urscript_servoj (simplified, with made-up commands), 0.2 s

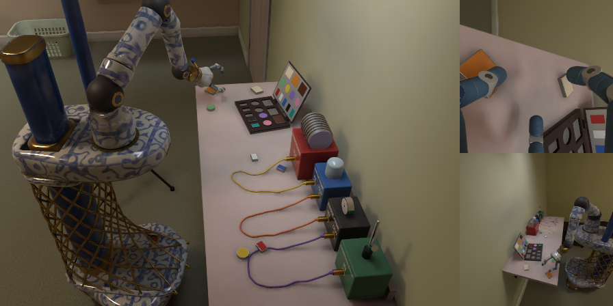R joints -65 51 5 112 21 -42 49, 330 556 73, 49 68 -55, 86 -29 41, 74, tips 0 -45 147, 39 23 146, -39 22 147. Torso joints 588. Base. Camera 573 -1028 1002, -9 76 -65, 99 12 0
servoj([-1.1376, 0.8946, 0.0802, 1.9560, 0.3616, -0.7244, 0.8568])
rq_move(122)
set_thumb([0.000, -0.045, 0.147])
set_index([0.039, 0.023, 0.146])
set_middle([-0.039, 0.022, 0.147])
set_torso([0.588])
set_base([0.000, 0.000, 0.0000])

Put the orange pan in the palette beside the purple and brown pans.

servoj([-1.1637, 0.9548, 0.1023, 1.9212, 0.3235, -0.7688, 0.8528])
rq_move(121)
set_middle([-0.040, 0.022, 0.147])
